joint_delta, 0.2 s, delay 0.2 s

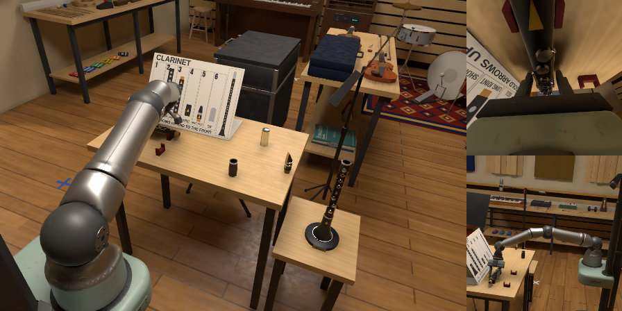R joints -13 73 15 41 21 59 95, 723 338 765, -1 54 -84, -100 -2 -1, 47. Torso joints 432. Base. Camera -228 -403 1467, 77 28 -58, 39 -92 6

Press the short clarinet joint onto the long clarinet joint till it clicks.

R499504500499500497499500
